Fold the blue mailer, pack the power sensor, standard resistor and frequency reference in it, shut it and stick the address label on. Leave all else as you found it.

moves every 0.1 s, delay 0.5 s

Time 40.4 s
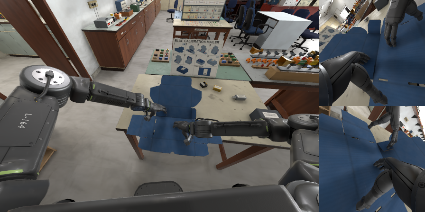C550 R530645315503600495444506583081t513481599i517597600m504603599r490598598l477595581e609572281 L496637341500600500416500446081t513519599i518403599m504402601r489402598l476406581e423548302 E496550

R500475500498499499500t500514505i500491505m500486506r500489505l500486509 L502474495t500488505i500509506m500511505r500511504l500514508e489492496
R500461503498495499500t500515504i500489505m500485505r500488504l500486508 L502462491501499499500i500511505m500512504r500512504l500513508e485485494
R500457507500490500500t500512502i500487503m500487502r500489502l500491505 L498459488502496497500t500489503i500513504m500511502r500511502l500509504
R500464510500484501500t500504501i500490502m500490501r500490501l500491503 L493466485504493496500t500491502i500510502m500510501r500510501l500505502
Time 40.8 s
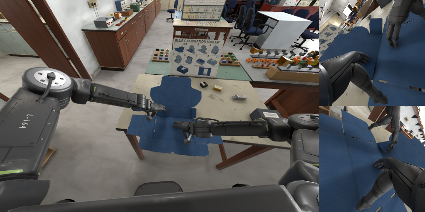C550 R530644315504600494444507583081t513481599i517597600m503602599r490598598l477595581e610571281 L497637341500600501418500443081t513519599i518403599m504402601r489402598l476406581e423549302 E496550

R501470515501481502500t500498501i500491501m500487501r500487500l500490502 L486476484505490494500t500494501i500509501m500513501r500512500
R501473518501479502500t500498500i500489500m500487500r500488500l500491501 L482483484507487493500i500511500m500511500r500511500l500503501
R502474519501479502500t500502500i500489500m500488500r500489500l500494500 L480487484508486492500t500498500i500504500m500505500r500505500
R503475519502479502500t500506500i500490500m500490500r500495500l500496500 L480488483508485492500t500493500i500503500m500503500r500503500
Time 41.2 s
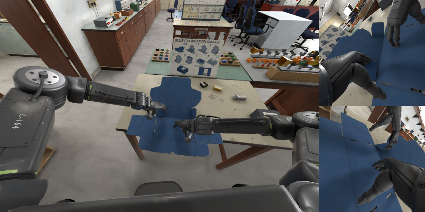C550 R530639315504600493443508582081t513492604i517589604m503590604r490589602l477583589e611568280 L497631340500600501418501443081t513510603i518410604m503411605r489411601l477420590e420547300 E496550

R504475520502478502500t500510500i500495500m500495500r500495500 L481490481508485491500t500498500m500501500
R505475521502478502500t500511500i500495500m500496500r500496500e498483505 L482491480508485491500t500487500i500508500m500505499
R506474522502478502500t500510500i500497500 L483492480509485492500t500500499i500503500m500501500
R505479518501482502500t500501500 L486493484507488493500t500499500
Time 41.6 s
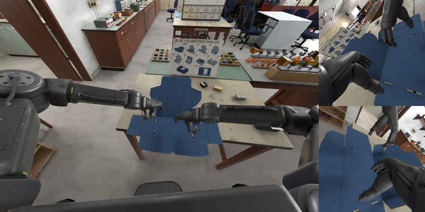C550 R531627320504600495427507568068t513495605i517577606m504575606r490575602l477571592e613560280 L494621335506600507425509435064t513501605i518423606m503425606r489425602l477425592e409548295 E496550

R503487510t501513499i500492499m500496499 L491496490t500499499i500501499m500499500
Rt500503500i501500500m499500500 L496499495502497498500t500499500i500499500m500499500
Rt500504500i500501500m500501500 Li500499500
L500500499
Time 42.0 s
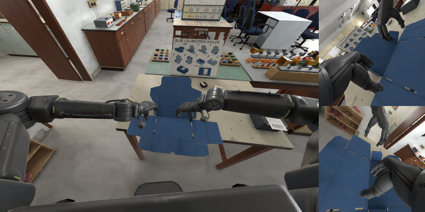C550 R532619327503600497412504548050t513505605i517567605m504566605r490567602l477567592e613554281 L488617330514597518439523424056t513496605i518427606m503429605r489428602l477426592e397558287 E496550

hold
Ri500501500
hold
R499500498
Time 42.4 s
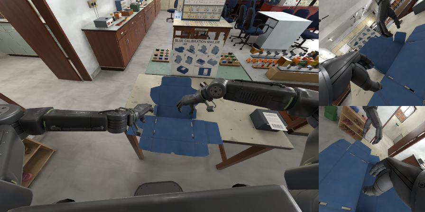C550 R534613332501600498406502533035t513515605i517561605m503563605r490566602l477567592e612552282 L484615326517595526449531420050t513493605i518430605m503429605r489428602l477426592e392563282 E496550

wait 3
B499500499
B491499492
R500499498 B476498479
B460496465
B450496455
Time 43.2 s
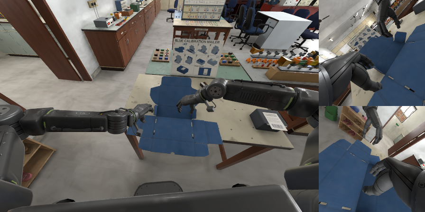C550 R533614332501600498406502533039t513513605i518565605m504565605r490566602l477567592e612552282 L484615326517595526449532420052t512493605i518429605m503429605r489428602l477426592e392563282 E496550

B447496452
B451496456
R497501503500500500500 B462496466
R496502505 B478498480
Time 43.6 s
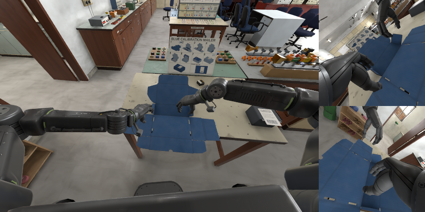C551 R534614331502600498406502533039t513513605i518565605m504565605r490566602l477567592e612552283 L485616325517595526449531420052t512493605i518429605m503428605r489428602l477426592e392563279 E496550

hold
hold
hold
hold
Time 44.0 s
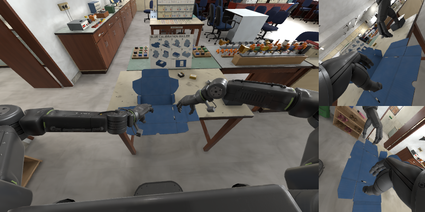C550 R533613333501600499406501533039t513513605i518565605m504565605r490566602l477567592e610552288 L484615327517595527449532420052t513493605i518429605m503428605r489428602l477426592e390563285 E496550

hold
hold
R500499499
hold
